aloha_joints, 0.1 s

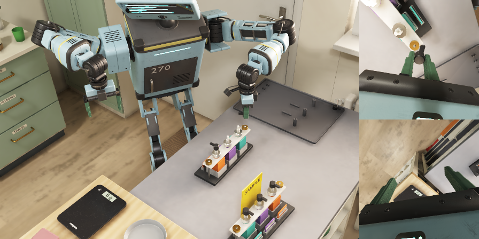R joints 9 125 25 116 123 -80 35, 403 -362 325, 0 0 -100, 0 100 0, 110. L joints 129 48 -108 112 -83 80 -48, 465 229 178, 0 0 -100, -94 33 0, 22. Torso joints 427. Base. Camera 1808 -424 1362, -75 20 -63, 30 95 -6
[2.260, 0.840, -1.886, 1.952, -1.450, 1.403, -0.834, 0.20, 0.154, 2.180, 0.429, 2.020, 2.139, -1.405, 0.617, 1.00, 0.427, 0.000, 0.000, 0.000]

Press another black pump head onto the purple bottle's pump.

[2.249, 0.698, -1.832, 1.818, -1.412, 1.433, -1.042, 0.00, 0.153, 2.179, 0.428, 2.020, 2.138, -1.404, 0.617, 1.00, 0.427, 0.000, 0.000, 0.000]
